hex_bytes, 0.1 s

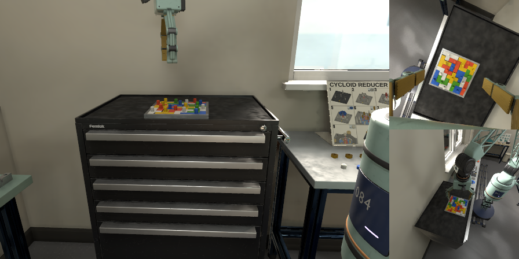R -92 46 926, 0 100 0, -21 0 98, 176. Base. Camera 232, 0 31 95, 100 0 0

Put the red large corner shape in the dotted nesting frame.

done
